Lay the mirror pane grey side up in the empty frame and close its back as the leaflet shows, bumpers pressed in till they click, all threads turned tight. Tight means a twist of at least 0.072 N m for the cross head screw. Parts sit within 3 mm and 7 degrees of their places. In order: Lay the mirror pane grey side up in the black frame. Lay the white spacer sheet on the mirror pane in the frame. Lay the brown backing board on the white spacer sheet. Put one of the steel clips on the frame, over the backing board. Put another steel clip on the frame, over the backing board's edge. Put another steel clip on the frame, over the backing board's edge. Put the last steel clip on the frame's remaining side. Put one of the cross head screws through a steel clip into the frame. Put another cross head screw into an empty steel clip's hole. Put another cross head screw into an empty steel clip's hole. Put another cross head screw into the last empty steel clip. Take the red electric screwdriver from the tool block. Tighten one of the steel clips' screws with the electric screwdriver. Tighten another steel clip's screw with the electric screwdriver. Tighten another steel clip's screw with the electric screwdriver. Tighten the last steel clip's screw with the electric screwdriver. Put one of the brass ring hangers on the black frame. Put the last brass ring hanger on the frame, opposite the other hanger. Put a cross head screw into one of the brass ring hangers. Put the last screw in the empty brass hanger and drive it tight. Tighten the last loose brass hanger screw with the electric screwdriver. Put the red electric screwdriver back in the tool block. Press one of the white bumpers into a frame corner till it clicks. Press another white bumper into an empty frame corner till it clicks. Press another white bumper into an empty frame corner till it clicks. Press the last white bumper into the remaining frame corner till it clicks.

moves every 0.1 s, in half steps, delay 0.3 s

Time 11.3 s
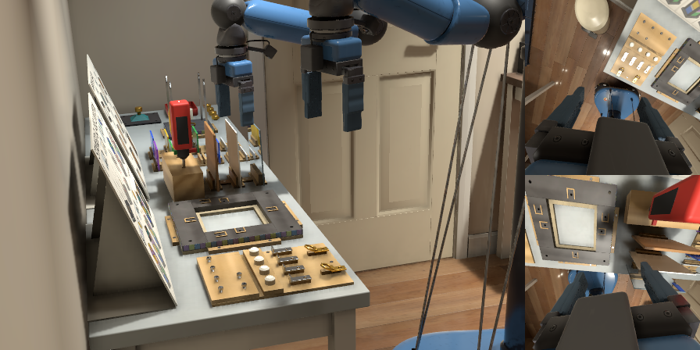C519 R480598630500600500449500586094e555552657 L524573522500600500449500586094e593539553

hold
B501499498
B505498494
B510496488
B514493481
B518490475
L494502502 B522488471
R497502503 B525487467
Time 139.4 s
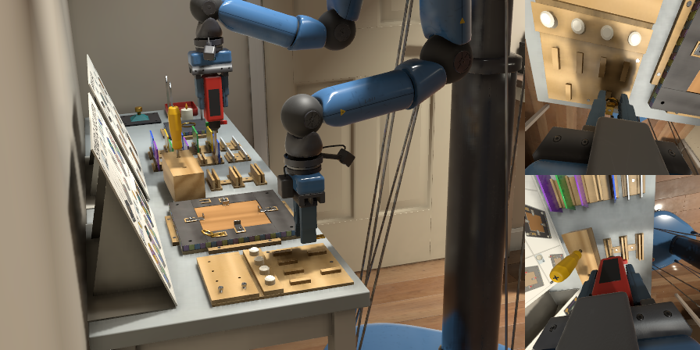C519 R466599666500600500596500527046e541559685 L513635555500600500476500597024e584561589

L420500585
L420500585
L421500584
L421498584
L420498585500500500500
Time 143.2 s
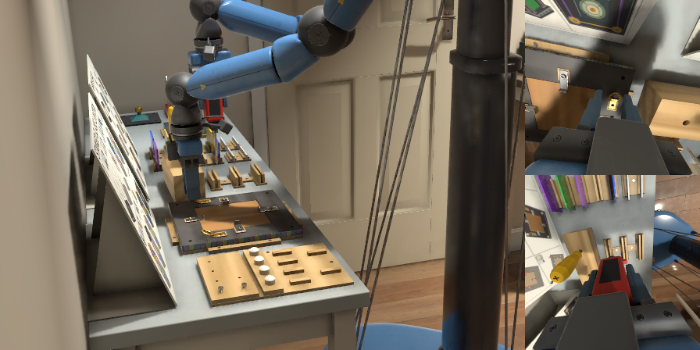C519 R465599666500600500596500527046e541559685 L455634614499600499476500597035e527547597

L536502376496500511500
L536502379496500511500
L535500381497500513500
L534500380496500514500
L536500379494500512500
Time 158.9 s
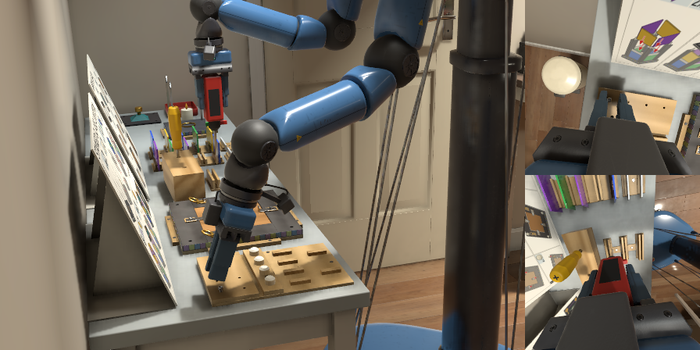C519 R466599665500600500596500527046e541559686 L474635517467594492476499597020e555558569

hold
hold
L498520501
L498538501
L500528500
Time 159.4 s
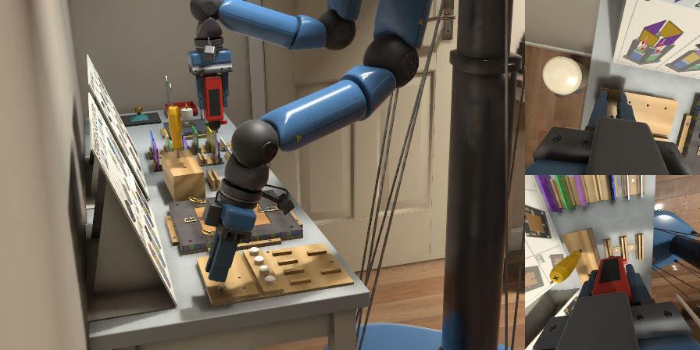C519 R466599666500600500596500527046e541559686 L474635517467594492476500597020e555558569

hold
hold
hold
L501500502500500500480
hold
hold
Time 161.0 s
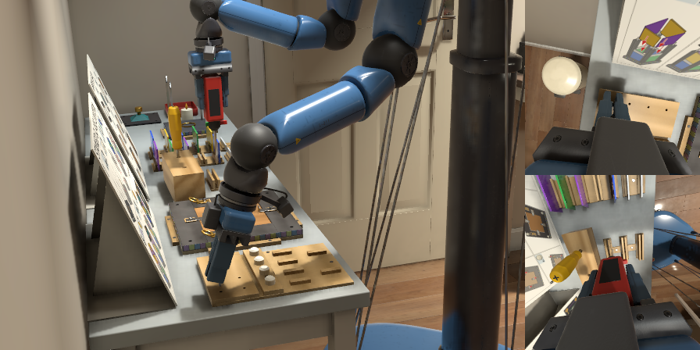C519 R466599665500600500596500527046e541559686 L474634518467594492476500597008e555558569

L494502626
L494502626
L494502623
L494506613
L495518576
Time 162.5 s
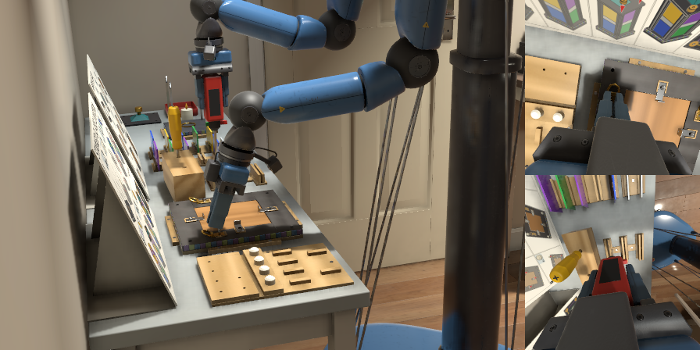C519 R466599666500600500596500527046e541559686 L470635572467594492476499597008e567562583

L503504500
hold
L503504500
L500504500
L500502500
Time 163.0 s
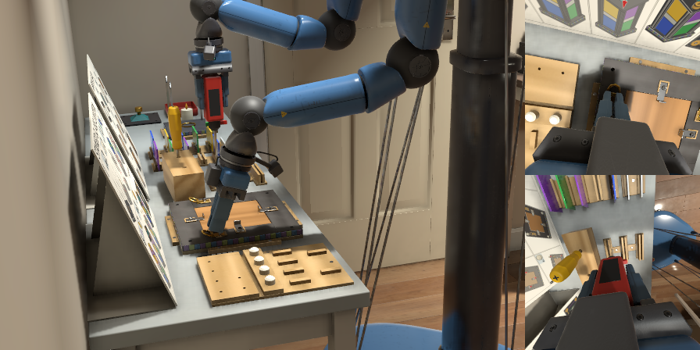C519 R466599666500600500596500527046e541559686 L470637572466594495476497597008e567562583

hold
hold
L502500499500500500524
hold
hold
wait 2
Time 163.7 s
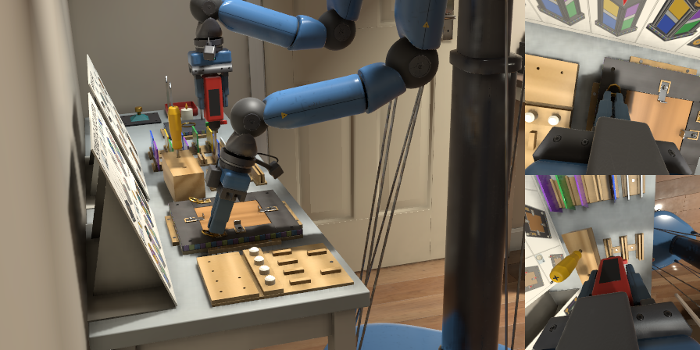C519 R466599666500600500596500527046e541559686 L470638571466594495476497597008e567562583

hold
R501498486 L502488499
R504498461 L503468495
R506498428 L516466472
R508498398 L534482437499500498500
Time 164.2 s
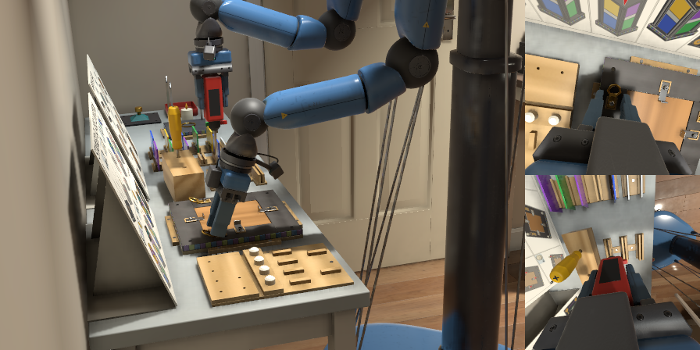C519 R466599666500600500596500527046e541559686 L470638571466594495476497597032e567562583

R508496380 L547496408497500500500
R509496374 L551500397
R509498374 L555504396
R509498377 L555504396497500500500
R509498377 L554502398496500498500
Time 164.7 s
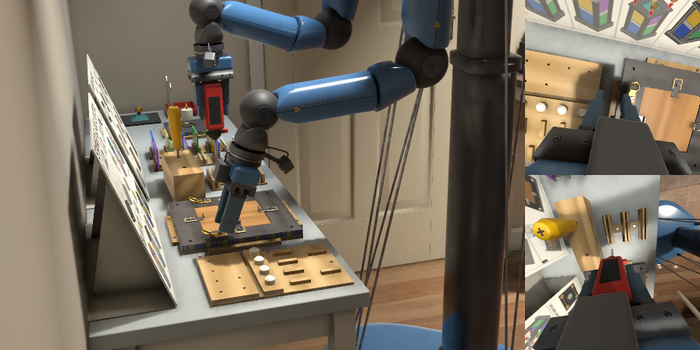C519 R467599644500600500596500527046e537557679 L477632559466594494476498597032e572562583

R508498376 L552502402
R509498374 L541506418
R509496374 L527512445497500500500
R509496377 L515510470
R508496380 L507504489
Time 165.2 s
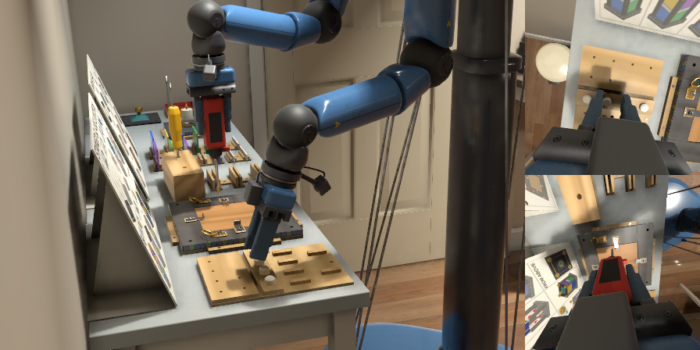C519 R470600609500600500596500527046e529550662 L492633530466594493477499597032e573562583

R506500400
R504506435
R500508469
R498502491
hold
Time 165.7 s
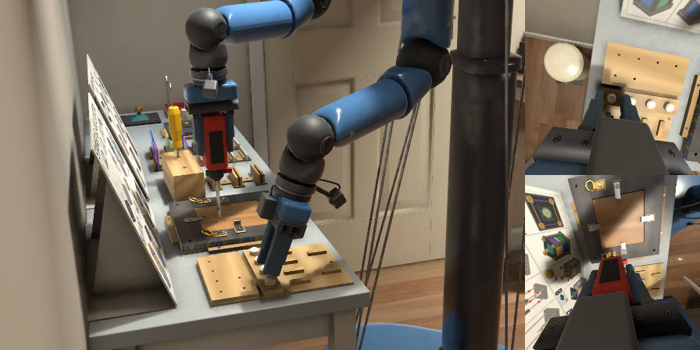C519 R473600576500600501596500527046e522533639 L496635522466594492477500597032e572562581

hold
hold
R500502500
R502508499
R502510499
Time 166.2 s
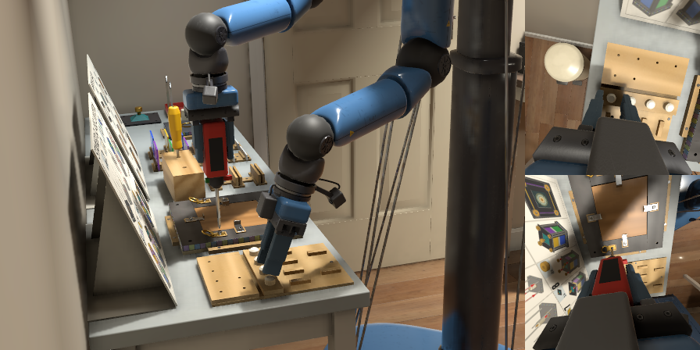C519 R473602572500600500596500527046e520529635 L496635523467594492477500597032e572562581

R500508500
R500508500
R500512500
R500514500
R501516502
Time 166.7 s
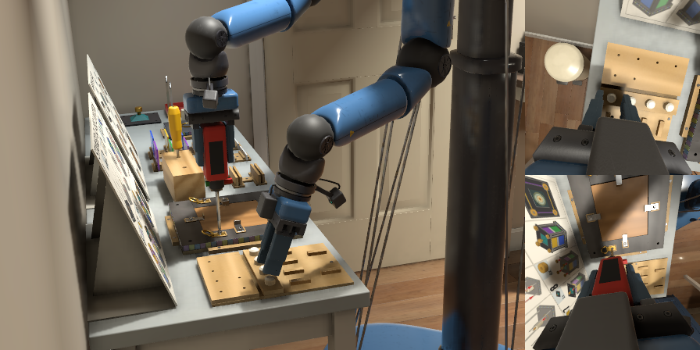C519 R473603572500600500596500527046e520528634 L496635522466594492477500597032e572562581

R501518502
hold
R500520503
R500522503
hold
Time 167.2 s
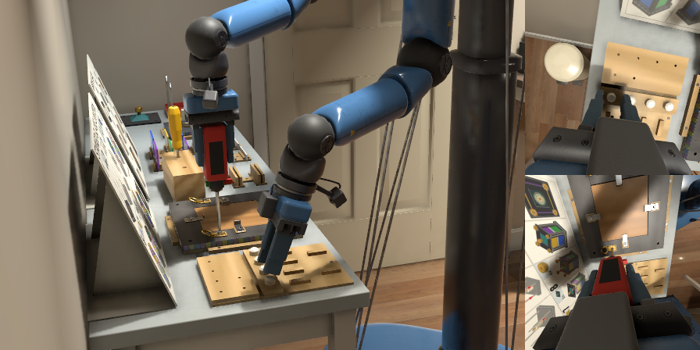C519 R473603572500600500596500527046e519526634 L496635523466594492477500597032e572562581

hold
hold
hold
R501520502
hold
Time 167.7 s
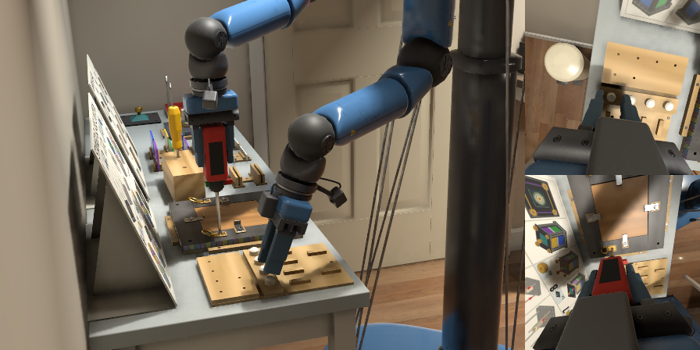C519 R473603572500600500596500527046e519526634 L496635523466594492477500597032e572562581

hold
hold
hold
hold
hold
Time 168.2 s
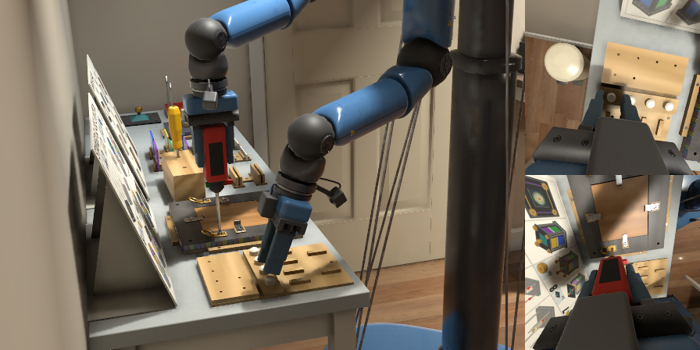C519 R473604572500600500596500527046e519526633 L496635523466594492477500597032e572562581

hold
hold
hold
hold
hold
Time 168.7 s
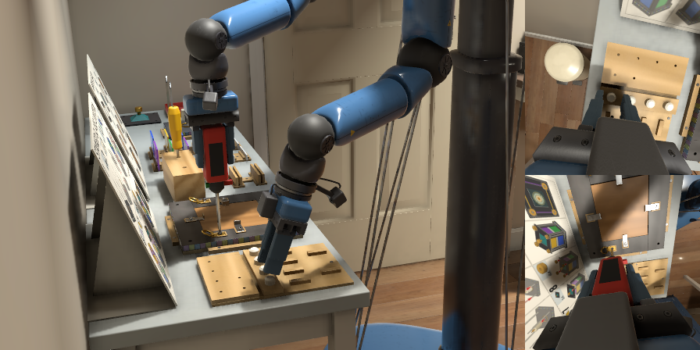C519 R473604572500600500596500527046e519526633 L496635523466594492477500597032e572562581

hold
hold
hold
hold
hold
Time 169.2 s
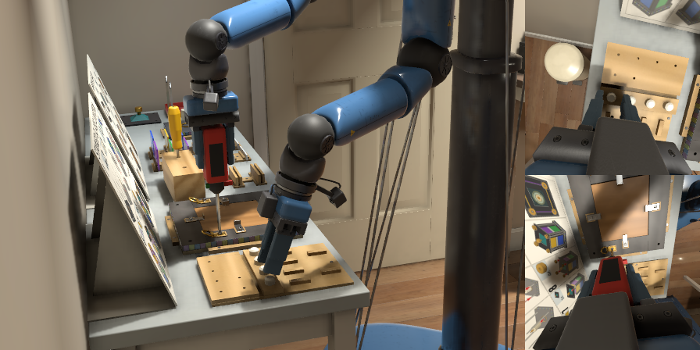C519 R473604572500600500596500528046e519526634 L496635523466594492477500597032e572562581

hold
hold
hold
R501514502500498500500
R500510503500492500500
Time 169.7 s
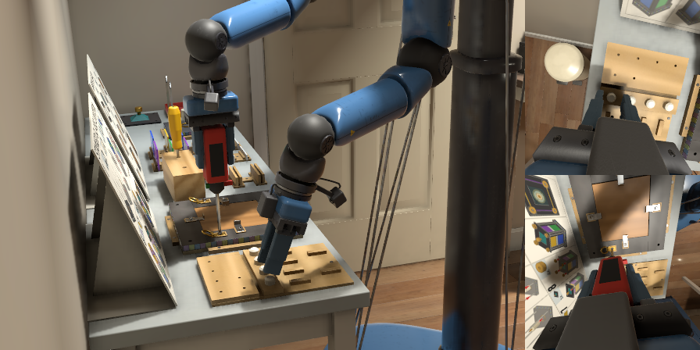C519 R473604572500600500596500529046e519526634 L496635523466594492477500597032e572562581

R499490506
R497468515
R488466556500500500500
R478482600500502500500
R474496624500504500500
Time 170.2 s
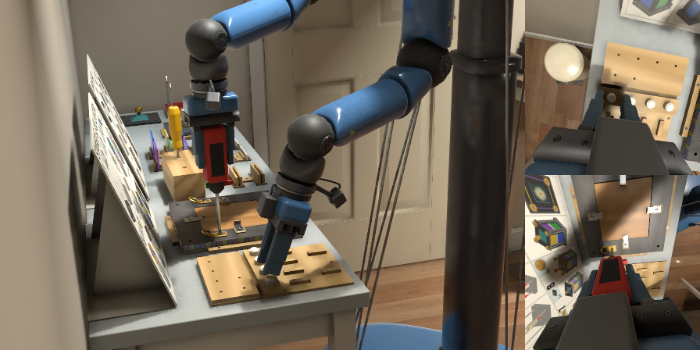C519 R473604572500600500595500532046e520528635 L496635522466594492477500597032e572562581

R471498626500506500500
R470500625502506499500
R470500619502504499500
R478506590
R487512554502502499500
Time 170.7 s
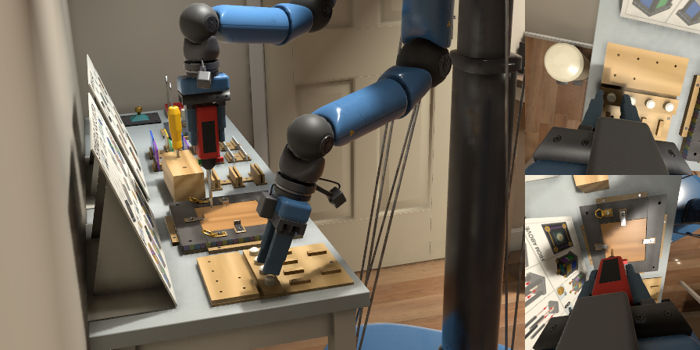C519 R467599598499600499596501529046e524544654 L496635523466594492477500597032e572562581

R496508527
R499502508
hold
hold
R499502498 L500512500
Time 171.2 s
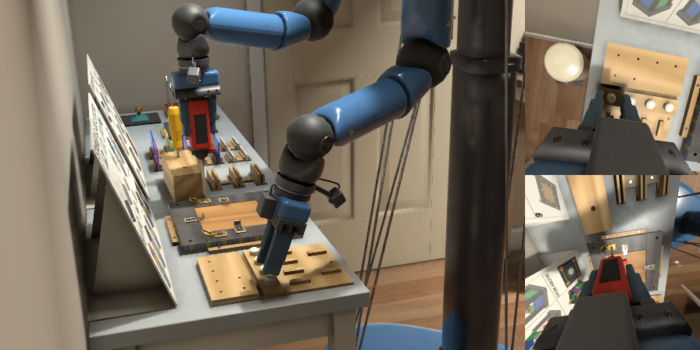C519 R462601618501600500596500527046e526550665 L496635522467594492477500597032e572562581

R499508498 L500524500
R500510500 L500526500
R500508500 L499522498
R500508500 L500514500
R501512502
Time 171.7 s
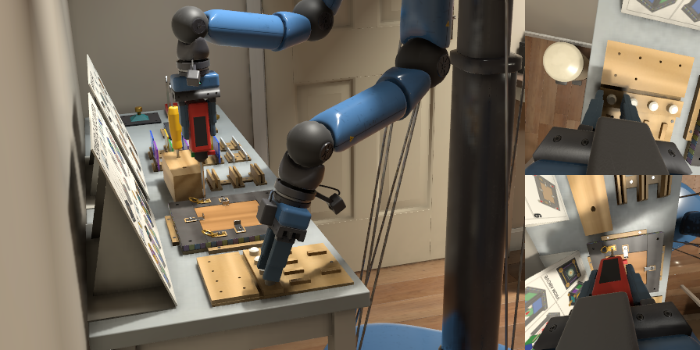C519 R461603618500600500596500527046e526550665 L496638522467594492477500597032e571562581

R501514502
R501516502
R500518500
R500520500
R501520502
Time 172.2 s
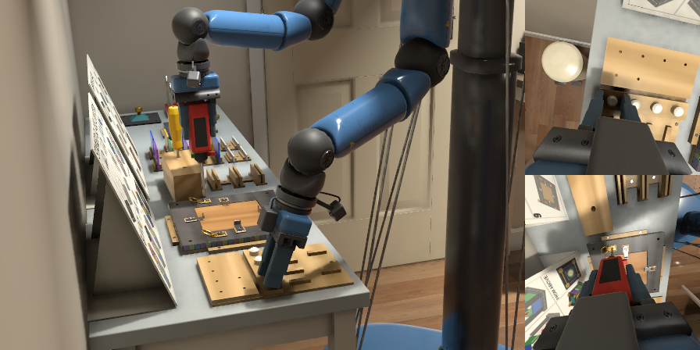C519 R461603618500600500596500527046e526549665 L496641522466594492477500597032e571562580

R501522502498500501500
hold
hold
hold
hold
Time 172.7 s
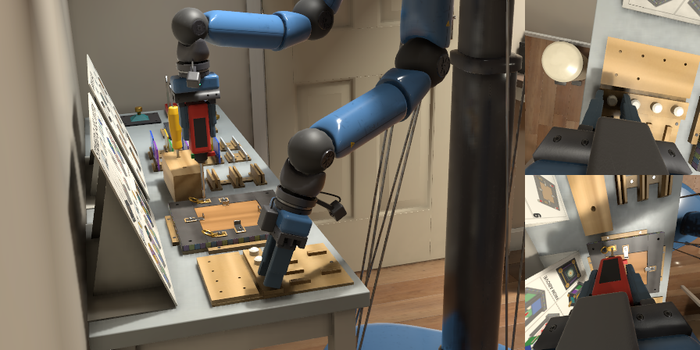C519 R461603618500600500596500527046e525549664 L496641522466594492477500597032e571562580

hold
hold
hold
hold
hold
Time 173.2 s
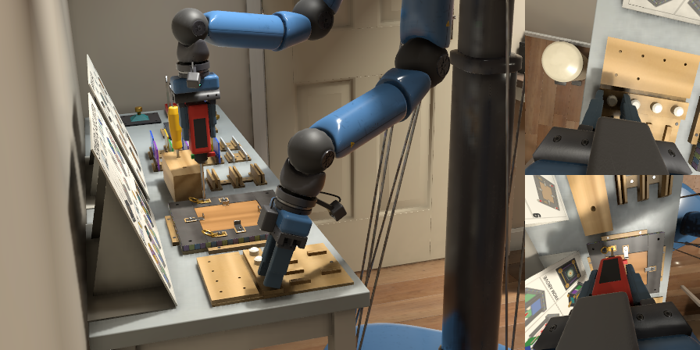C519 R461604618500600500596500527046e525549664 L496641522466594492477500597032e571562580

hold
hold
hold
hold
hold
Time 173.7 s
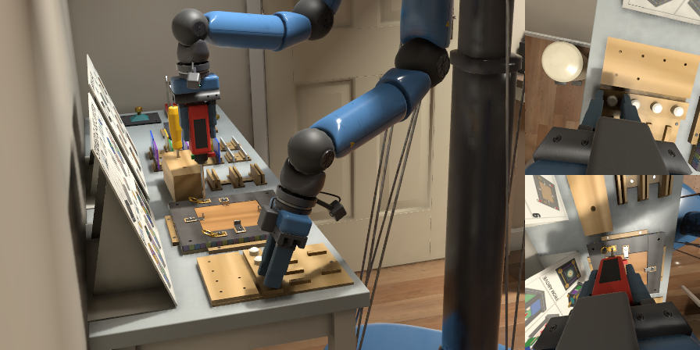C519 R461604618500600500596500527046e525549664 L496641522466594492477500597032e571562580

hold
hold
hold
hold
hold
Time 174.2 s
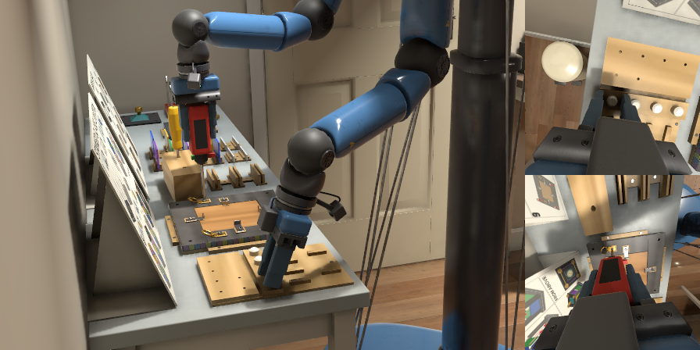C519 R461604618500600500596500528046e526550665 L496641522466594492477500597032e571562580

hold
hold
hold
hold
hold
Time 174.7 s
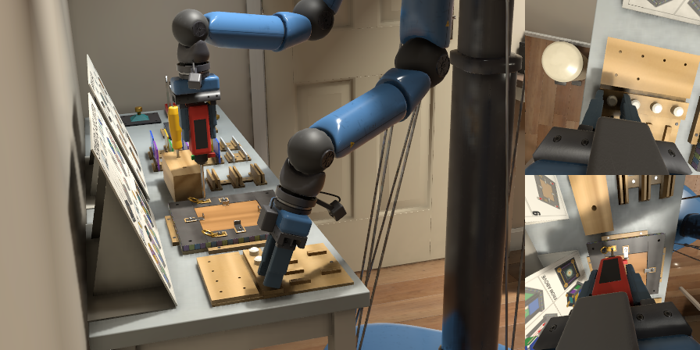C519 R461604618500600500596500529046e526550665 L496641522466594492477500597032e571562580

hold
L494502499
hold
L497502500
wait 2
L499502498500498500468
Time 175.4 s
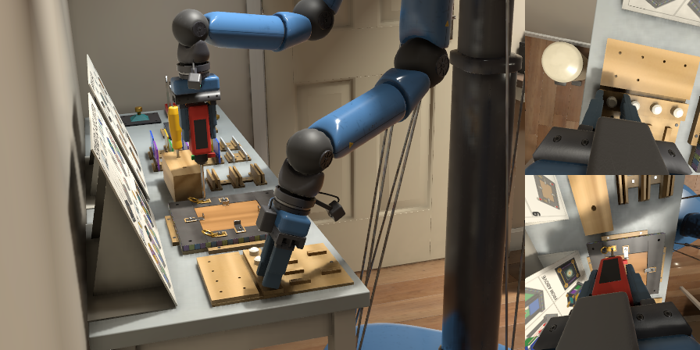C519 R461604618500600500596500529046e526550665 L495641522466594492477500597032e570562580

hold
hold
hold
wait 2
R501514502498500501500 L497490500
R501514502500494500500 L497468500
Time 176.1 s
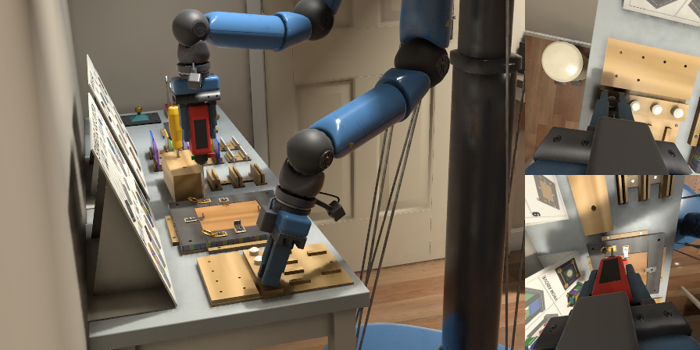C519 R461604618500600500596500528046e526550665 L496641522466594492476500597016e570562580

R498500501500492500500 L503456516
R500474503 L508460545
R492442519498502501500 L513472574
R478420546500510500500 L520486597
R467436573500510500500 L524496609
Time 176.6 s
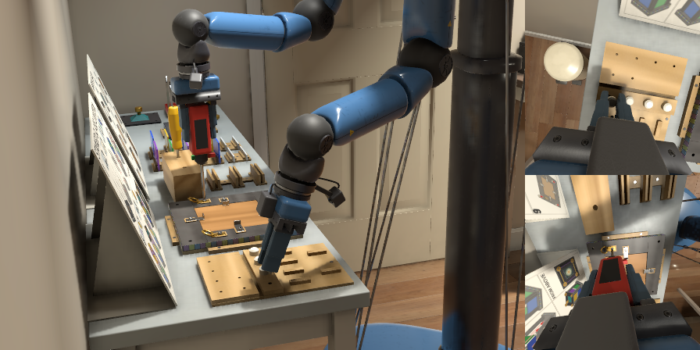C519 R461604618500600500595500532046e526550665 L496634525466594491476500597016e573562582

R455470593500506500500 L524500612
R455496590 L521502609
R463502569 L521502609502502499500
R477500539 L521504606
R491498515 L521506599
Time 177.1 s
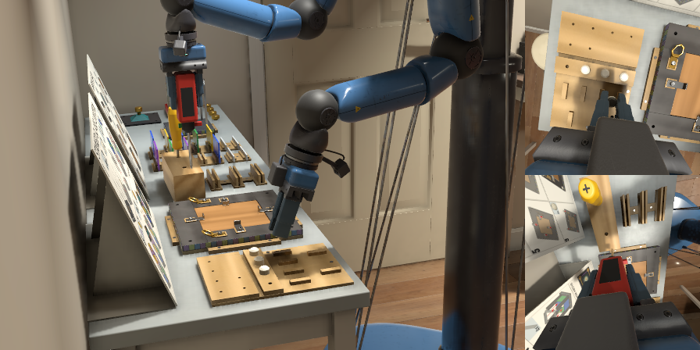C519 R453590636500600499597500526046e523550670 L501631553467594491476501597016e590560592

L518514576
L510524541
L504524515
hold
L498502501
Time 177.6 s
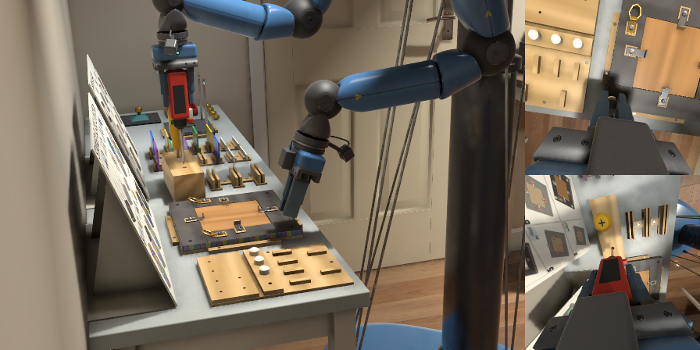C519 R448591643500600500597500526046e520549674 L506633578467594491476501597016e603558585

hold
hold
hold
hold
R503496497 L503500500
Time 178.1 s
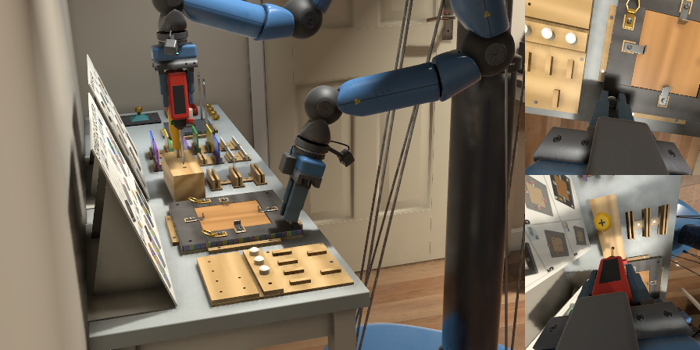C519 R448591643500600500597500526046e520549674 L506636579467594492476500597016e603558585

hold
L503498500
hold
hold
R501512502 L501506502
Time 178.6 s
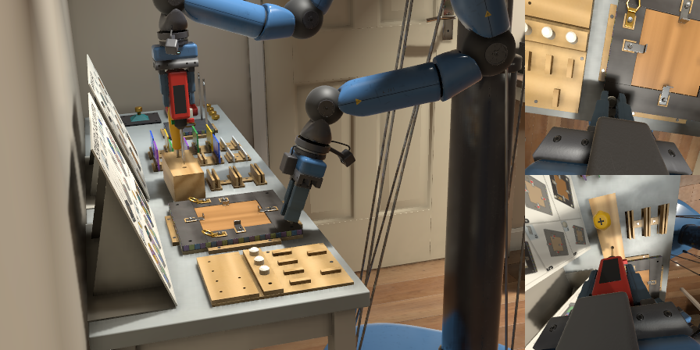C519 R449591643500600500597500526046e521550673 L507636579467594492476500597016e603558585

R501530502 L503514500
R503548500 L502514499
R503558500 L500512500
R502560499 L501518502
R502552499 L503526500
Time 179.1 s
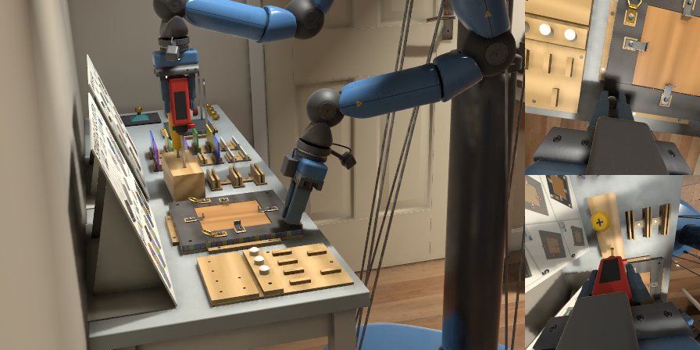C519 R449596643500600500597500526046e521550674 L507637579467594492476500597016e603558585

R499530498 L506530501
L508532501
hold
R502496499
L511516501
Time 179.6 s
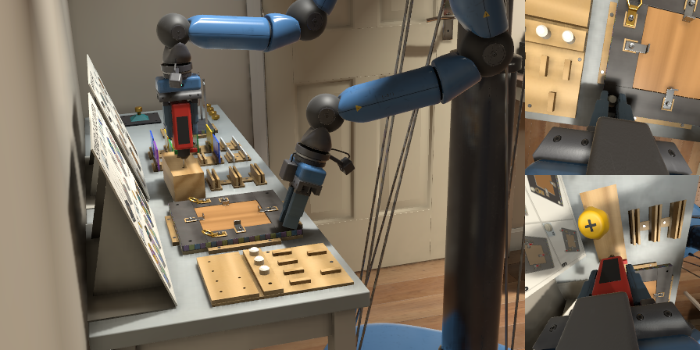C519 R449609643500600500597500526046e523551674 L506639578465593491476500597017e602558584

L511508501
L510502502
L510496502
L510496502
hold
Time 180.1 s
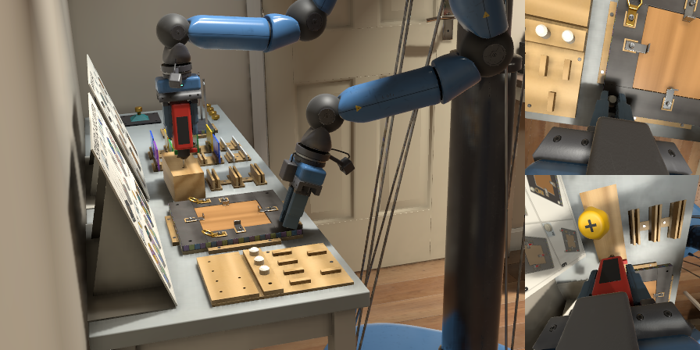C519 R449609643500600500597500526046e523551674 L506639578466594492476500597017e602558585

hold
hold
hold
hold
hold
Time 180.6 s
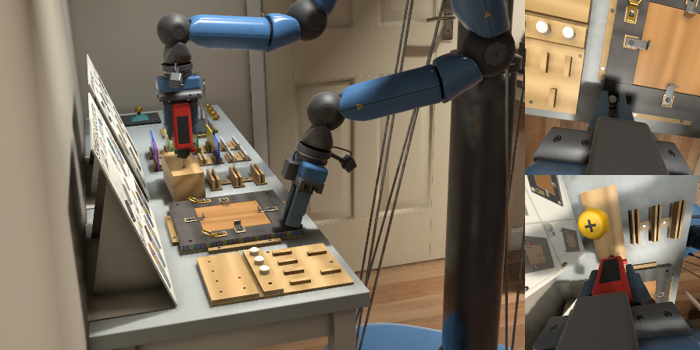C519 R449608643499600500597501526046e523551674 L507639579467594492476500597017e602558585

hold
L499500498
hold
hold
R500500500500500500530 L500500500500500500510
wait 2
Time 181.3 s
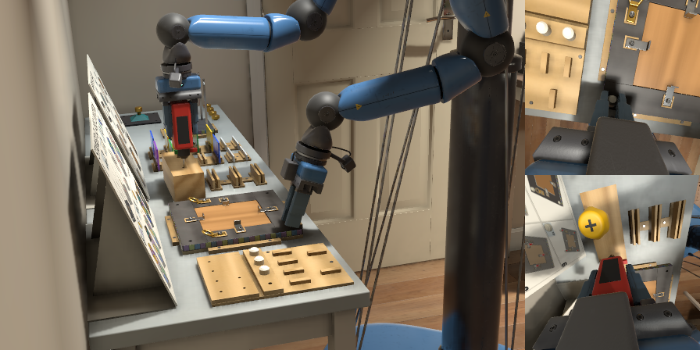C519 R449608643500600500597500526046e523551674 L507639579467594492476500597017e602558585

hold
hold
hold
hold
hold
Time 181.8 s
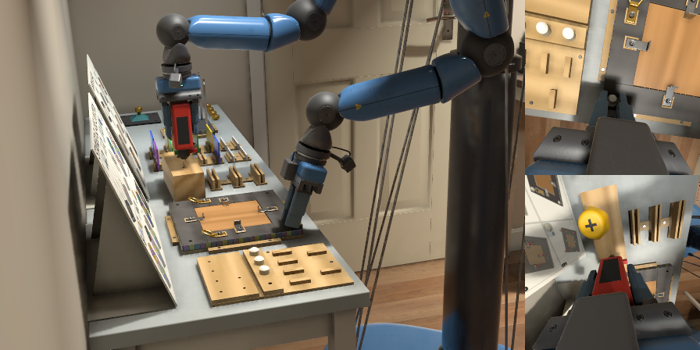C519 R449608643500600500597500526057e523551674 L507639579467594492476500597026e602558585

R502498499 L500496500
R504492489 L500486500
R508486475 L500478503
R512480457 L495480509
R515480442 L488488517
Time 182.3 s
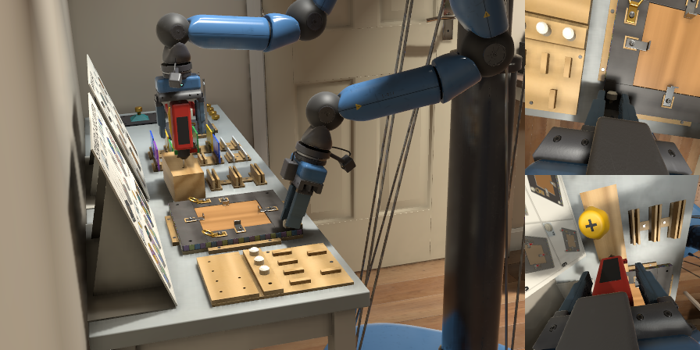C519 R449608643500600500597500526076e523551674 L507638579467594492476500597027e602558585

R515484442 L485496517
R516488453 L490504513
R533486481 L493508508
R558486508 L498512504
R578484527 L501514502
